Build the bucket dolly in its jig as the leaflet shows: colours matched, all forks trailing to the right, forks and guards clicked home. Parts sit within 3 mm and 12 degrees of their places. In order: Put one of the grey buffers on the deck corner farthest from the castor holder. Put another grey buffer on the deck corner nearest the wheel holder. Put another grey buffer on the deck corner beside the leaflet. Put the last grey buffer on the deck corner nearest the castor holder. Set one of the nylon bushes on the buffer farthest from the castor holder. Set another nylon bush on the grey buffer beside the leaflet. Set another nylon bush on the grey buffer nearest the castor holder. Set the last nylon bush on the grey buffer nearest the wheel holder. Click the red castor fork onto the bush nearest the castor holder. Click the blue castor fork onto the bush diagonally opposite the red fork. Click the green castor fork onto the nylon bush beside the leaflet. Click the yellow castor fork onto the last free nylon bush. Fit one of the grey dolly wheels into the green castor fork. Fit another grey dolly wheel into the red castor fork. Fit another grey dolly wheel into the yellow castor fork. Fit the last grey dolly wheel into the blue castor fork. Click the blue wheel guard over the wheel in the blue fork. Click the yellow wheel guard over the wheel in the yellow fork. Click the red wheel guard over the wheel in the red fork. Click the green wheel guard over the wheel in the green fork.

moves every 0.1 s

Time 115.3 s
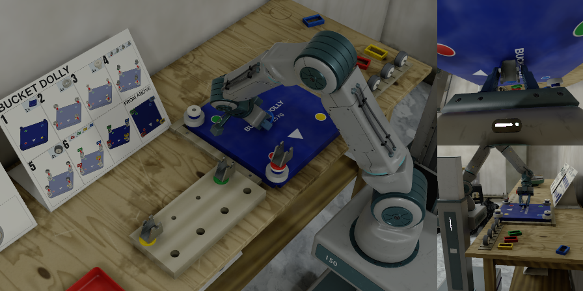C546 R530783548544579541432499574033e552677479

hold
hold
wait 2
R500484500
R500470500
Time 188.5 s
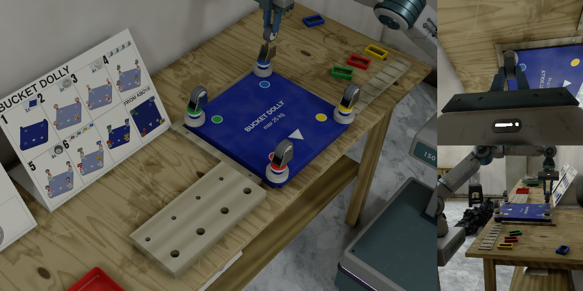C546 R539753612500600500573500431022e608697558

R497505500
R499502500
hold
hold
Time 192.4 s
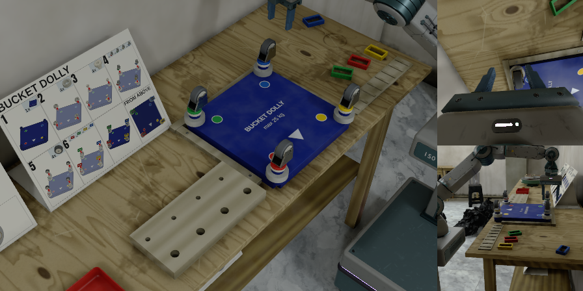C546 R548756628500600500566500425062e610697565

R530504548501507500500
R530506548500507500500
R529507548500506500500
R529509548500506500500
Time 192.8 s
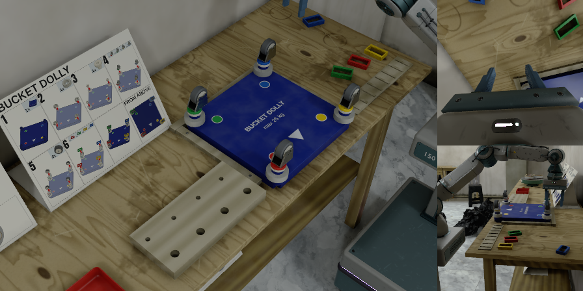C546 R559758645499600500559500419062e612699576

R529512546500506500500
R529515546500506500500
R528518546500506499500
R527521545501507499500
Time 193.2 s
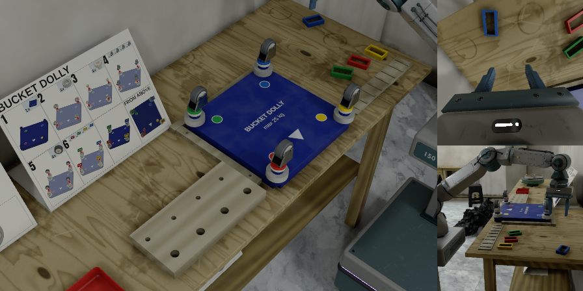C546 R572764666500600500551500414062e614704589

R526526543501507500500
R524532539501508500500
R521537534500507500500e501526525
R516542525500506500500
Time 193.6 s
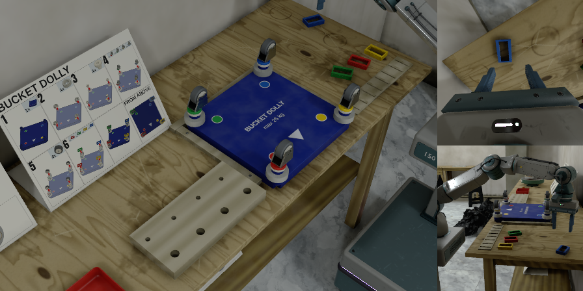C546 R582776681500600500542500409062e616713601

R510539517
R504530507501502500500
R502518503
hold
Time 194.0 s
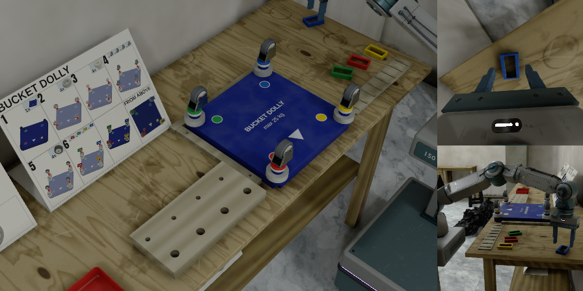C546 R584788686500600500539500408062e615719604

R500501500
hold
R500499500
hold
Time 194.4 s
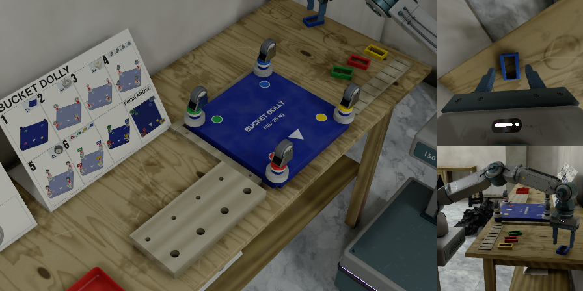C546 R584790686500600500539500408062e615719604

hold
hold
R501500500
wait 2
R500499500
hold
R500500500
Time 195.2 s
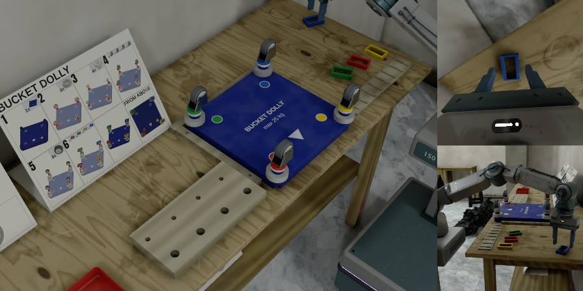C546 R585789686500600500539500408062e615719604

R499508499499499501500
R498516498
R498519498
R498514499
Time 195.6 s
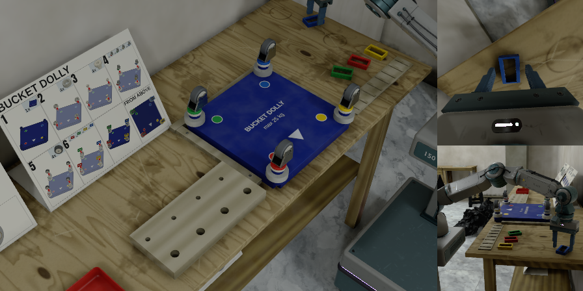C546 R584793686499600499539500408062e614720604

R500508500
R500503500
hold
R500500499500499500465
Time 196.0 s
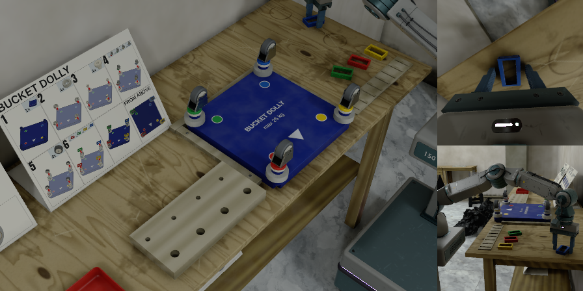C546 R584796686499600500539500408062e614721605

hold
hold
hold
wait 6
R499485499
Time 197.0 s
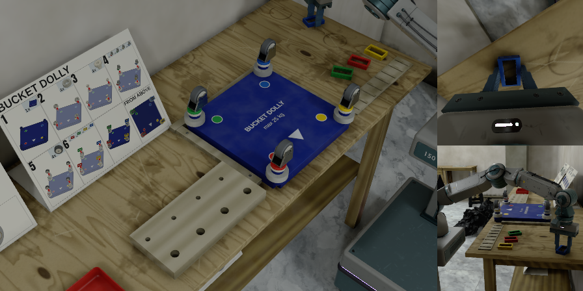C546 R584796685499600500540500408040e614721605

R497468496
R492454487500497500500
R486451477500495500500
R480454467500493500500
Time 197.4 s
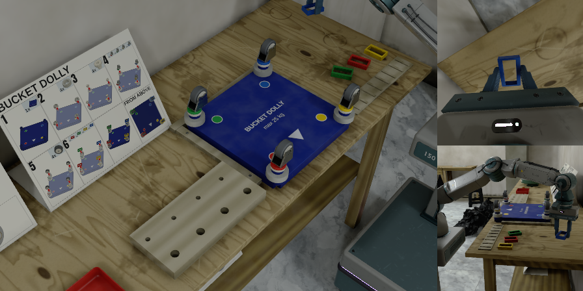C546 R580778679499600500544500410040e615714600

R476459461500493500500
R474467456500493499500
R472472453500493500500
R471476451499493500500
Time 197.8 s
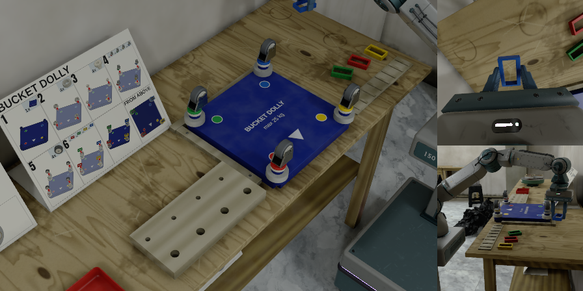C546 R569766662499600500553500415040e613704587

R470478451499493500500
R470482451500494500500e493490467
R469485449500494500500
R469488448500493500500
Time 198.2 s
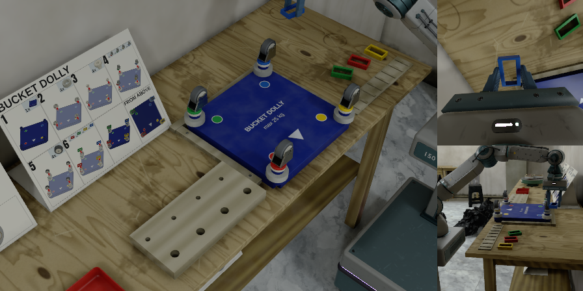C546 R557758642500600500560500420040e611699573

R469489449500493500500
R468492448500492500500
R469495448499492500500
R471500452499491500500
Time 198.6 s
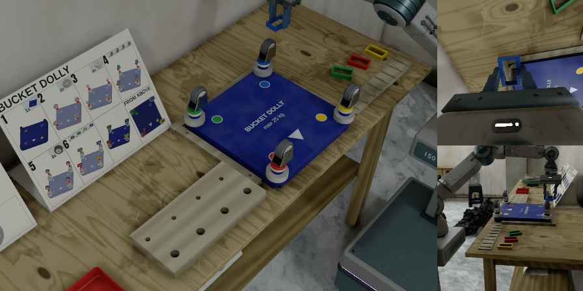C546 R544756621500600500569500427040e609697563

R475504460500492500500
R483507473500494500500
R492509487
R499506497
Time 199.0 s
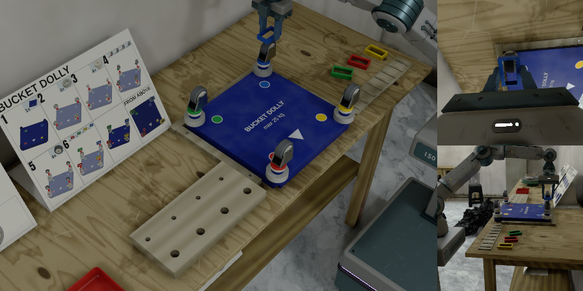C546 R539759612500600500573500432040e608698557

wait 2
R500500500
hold
R500501500
R500502500
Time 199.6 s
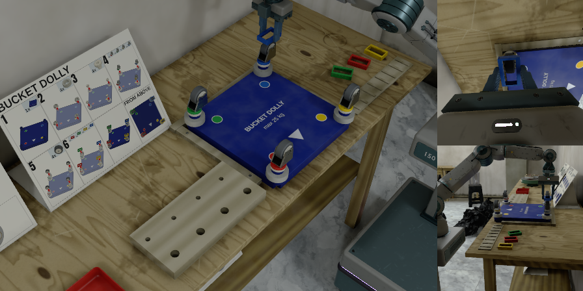C546 R539759612500600499573500432040e608698557

R500503500
R500505500
R500506500
R500506500
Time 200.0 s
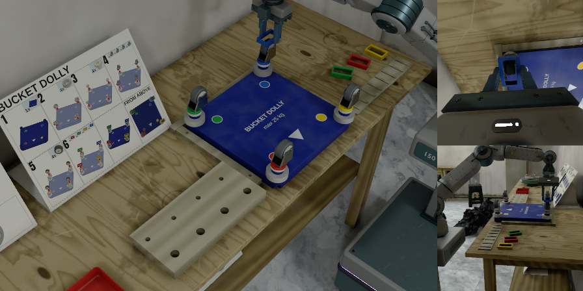C546 R538761612500600499573500432040e607699557

R500506500
R500506500
R500506500
R500506500
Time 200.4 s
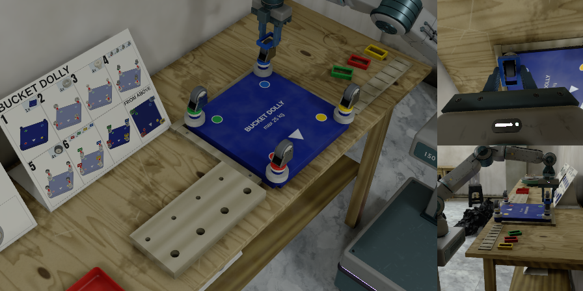C546 R538763612500600499573500432040e607699557

R500506500
R500506500
R500504501
R500503501
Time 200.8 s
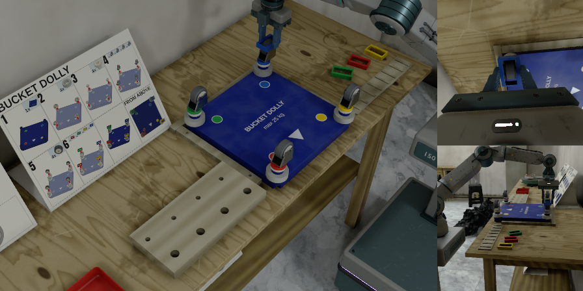C546 R538765612500600499573500432040e606700557

R500503501
R500505501
R501507500
R501508500
hold
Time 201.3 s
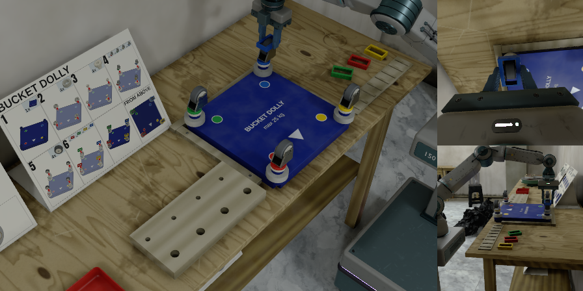C546 R538765612499600499573500432040e607699557

R499500500
hold
hold
hold
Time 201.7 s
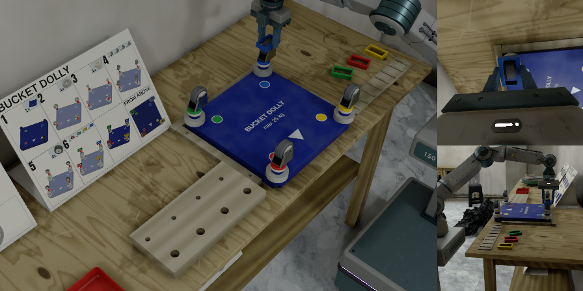C546 R538765612500600499573500432040e606700557

hold
hold
R500498501
R500497501
R500497500
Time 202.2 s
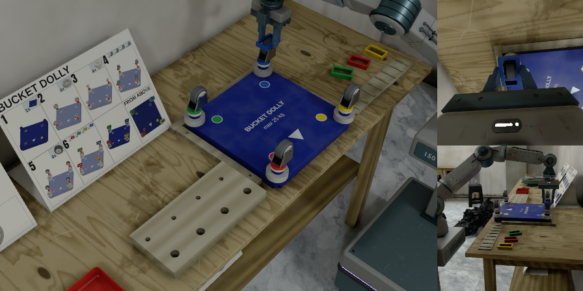C546 R538764612500600499573500432040e606700557

R500498500
hold
hold
hold
R501500499
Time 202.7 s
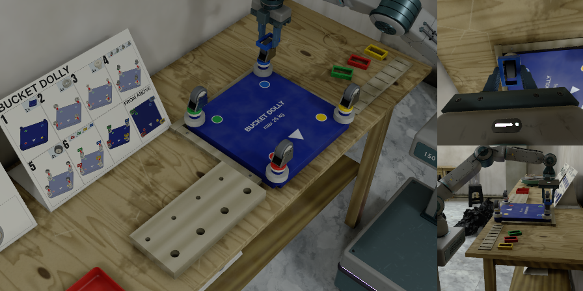C546 R538764612500600499573500432040e607700557

R502500499500501500500
R502501499
R501503499
R500503499
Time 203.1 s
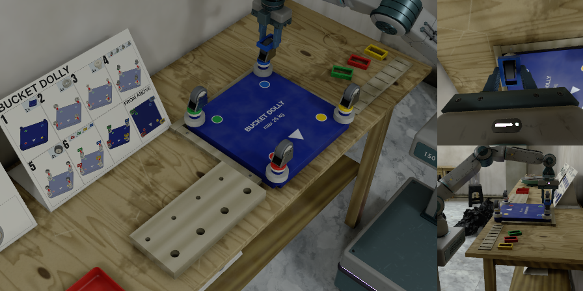C546 R539765612500600499573500431040e607699557

R500503500
R500502501
R500503501
R500503500
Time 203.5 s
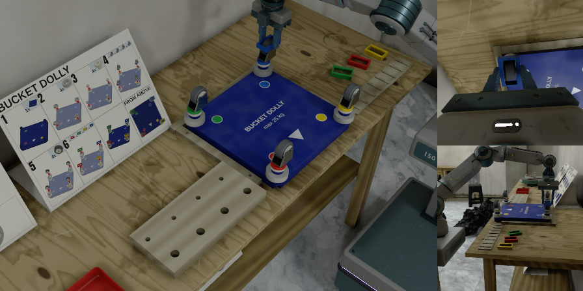C546 R539766612500600499573500431040e607700557

R500505499
R500504499
hold
hold
hold
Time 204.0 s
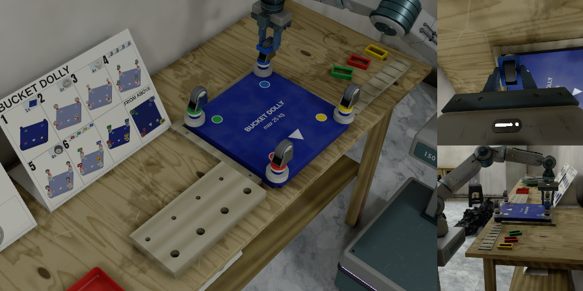C546 R539767612500600499573500431040e606700556

R501509500
R501517500
R501521500
R500524499
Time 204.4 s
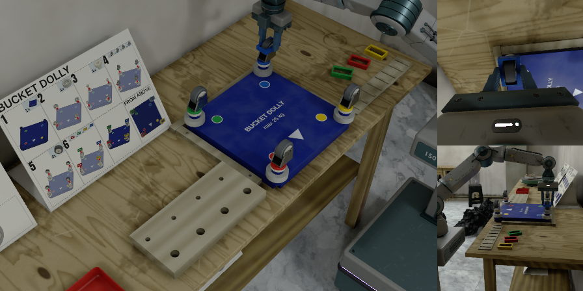C546 R539768612499600500573501432040e606700556

hold
R500521499
R500512499
R500502499
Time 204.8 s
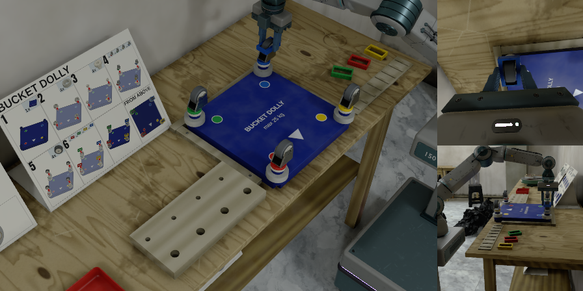C546 R539768612499600500573501431040e606700556

R500499499
R500497499
R500496499
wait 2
R500500500500500500500
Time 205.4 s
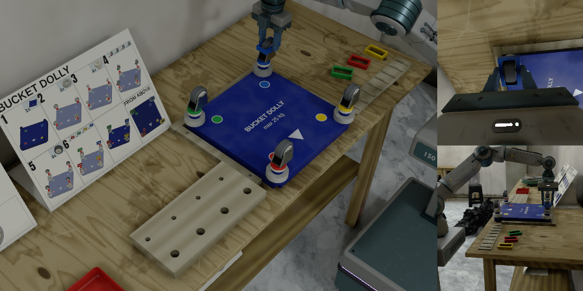C546 R539768612499600500573501431040e607699556

hold
hold
hold
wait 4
R500500500500500500515
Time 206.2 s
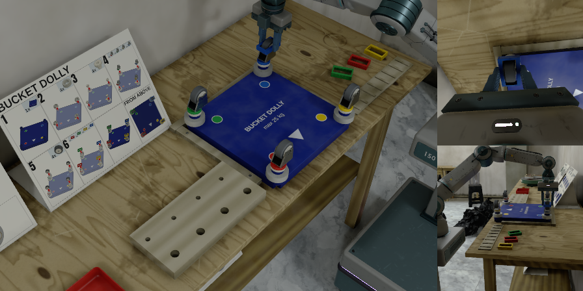C546 R539768612499600500573501432040e607699556

hold
hold
hold
R500497500
R500484499499500499500
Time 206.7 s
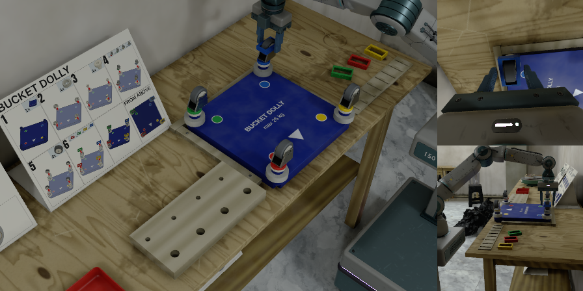C546 R538767612499600500573501432055e607699556

R502473500499499499500
R508473502500495500500
R514482504500490500500
R521489506500485500500
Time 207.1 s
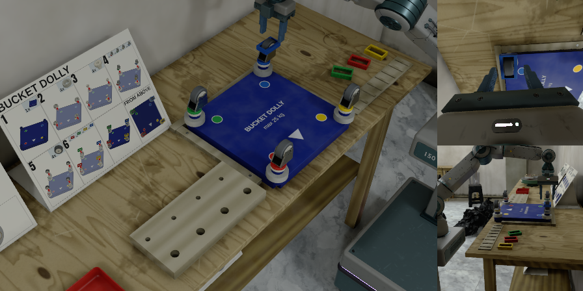C546 R541758612500600500577500437055e610696557

R527493509500481500506
R532496511500480500500
R536497511500480500500
R539499513500480499500
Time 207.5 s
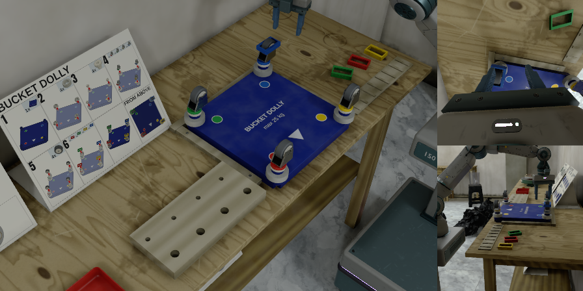C546 R553756616500600500591500459061e617687557

R543499514500479500500
R546501516500479500500
R548502517500480500500
R549504517500480499500
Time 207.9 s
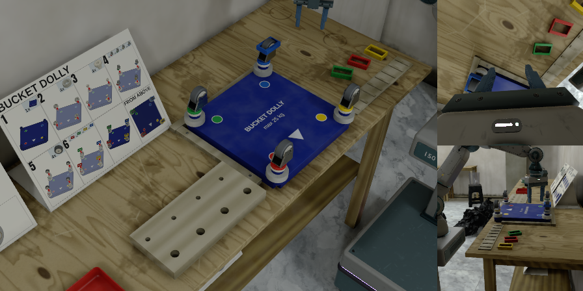C546 R571756623499600500599501487061e629679558

R550506516500480499500
R551508517500480500500
R551509517500480500500
R550511517500480500500
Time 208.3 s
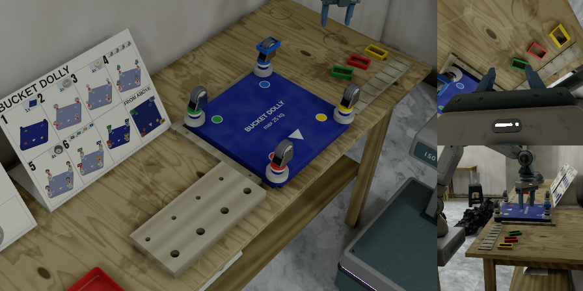C546 R591759629499600500599501514061e640672561

R548514516500480499500
R546516516500479499500
R544518515500479500500
R541520513500480500500
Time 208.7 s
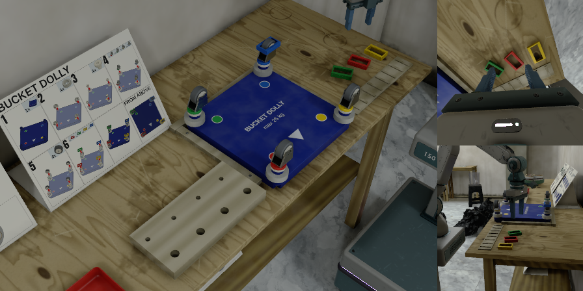C546 R610766636500600500591500542061e647670565

R538522512500480500500
R534525511500480500500
R530529510500480500500
R525536508501482500500
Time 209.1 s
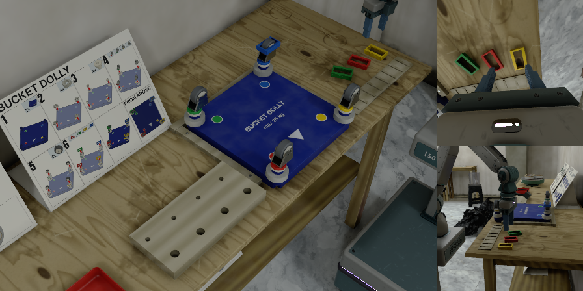C546 R623774640500600499578501562061e650670571

R519540506501486500500
R511534504500492500500
R504522502500497500500
R501510500
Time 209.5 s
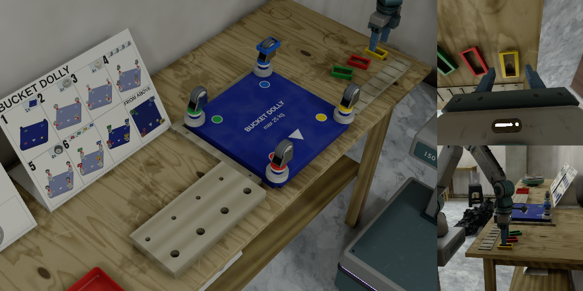C546 R629788642499600500566501575061e646673577

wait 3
R500500500
hold
R500500501
R500500501
hold
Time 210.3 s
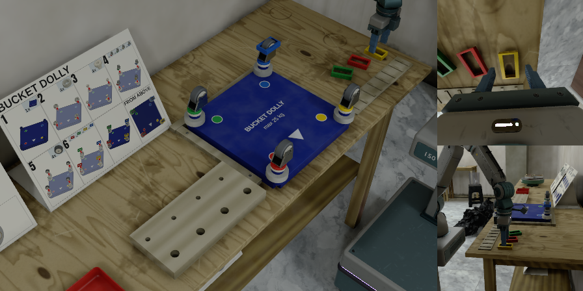C546 R629790642500600500567500575061e646674578

hold
R499508500500499499500
R498516500500498499500
R498518500
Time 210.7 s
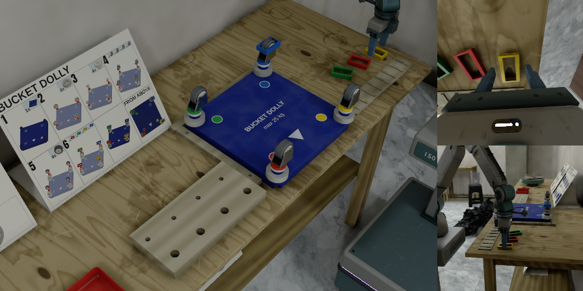C546 R629794642501600500565500576061e644675579

R500512500
R501506500
hold
hold
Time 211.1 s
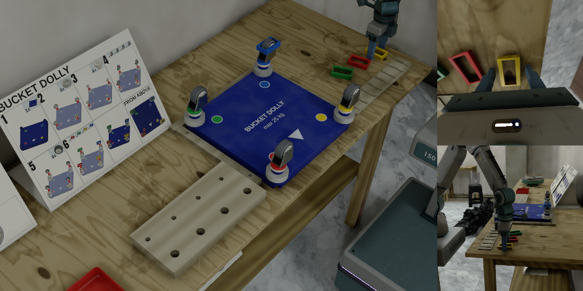C546 R629796642500600500565500576061e643676581

R500500500500500500465
hold
hold
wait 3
R499485499500501500500
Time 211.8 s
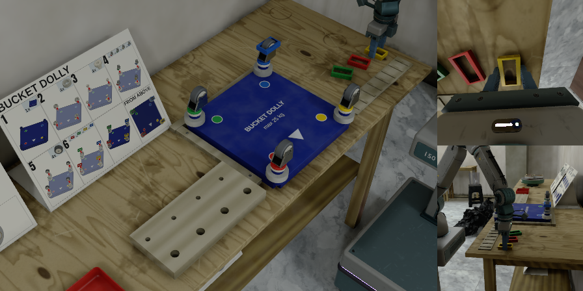C546 R629796642500600500565500576040e643676581

R498469496500503500500
R495457489500509500500
R492456481500515500500
R488461475500519500500
